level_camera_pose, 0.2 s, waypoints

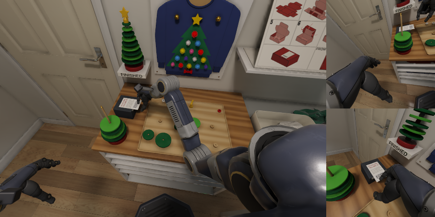R -115 509 447, -35 92 -17, -43 0 90, 24, tips 15 19 125, 15 74 126, 7 43 74, -10 40 66, -21 39 60. L -363 489 99, 24 97 9, 37 0 -93, 96, tips 15 12 123, 21 -106 124, 4 -106 125, -13 -107 122, -28 -104 102. Base. Head -22 50. Camera 656, 0 77 64, 100 0 0
R471627362465592483457500590024t500500500i500500500m500500500r500500500l500500500 L409622275524597509537500407096t500500500i500500500m500500500r500500500l500500500 B500500500 E500500

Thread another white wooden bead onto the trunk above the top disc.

R481630370465592483458500591014t500503500i500497500m500500501r500500501l500500499
